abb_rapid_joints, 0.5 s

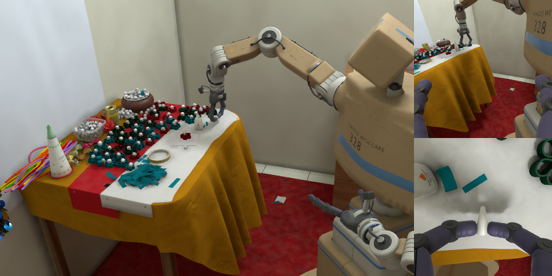R joints -24 121 -4 69 -60 35 -129, 326 -680 24, 4 -6 -100, -80 -59 1, 9, tips 0 -14 130, 0 12 130. L joints 34 49 -19 121 -58 38 139, 304 106 131, -16 -99 -7, -98 16 -13, 126, tips 0 75 146, 0 -74 147. Torso joints 307. Camera 945 878 869, -30 -82 -49, -92 38 -8
T_ROB_R: MoveAbsJ [-24.0,121.2,-3.9,68.6,-60.2,34.7,-129.0], vmax, fine, tool0;
T_ROB_R: g_MoveTo 9.0;
T_ROB_R: Set_thumb [0.0,-14.0,129.9];
T_ROB_R: Set_index [0.0,11.6,130.2];
T_ROB_L: MoveAbsJ [33.8,48.8,-18.6,120.7,-57.7,38.5,139.4], vmax, fine, tool0;
T_ROB_L: g_MoveTo 126.1;
T_ROB_L: Set_thumb [0.0,74.6,146.0];
T_ROB_L: Set_index [0.0,-74.1,146.5];
Set_torso [306.8];

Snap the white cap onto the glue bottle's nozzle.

T_ROB_R: MoveAbsJ [6.2,115.9,-11.5,92.8,-64.2,5.5,-124.3], vmax, fine, tool0;
T_ROB_R: g_MoveTo 0.0;
T_ROB_R: Set_thumb [0.0,-12.3,129.2];
T_ROB_R: Set_index [0.0,9.4,129.1];
T_ROB_L: MoveAbsJ [33.9,48.7,-18.6,120.7,-57.7,38.4,139.4], vmax, fine, tool0;
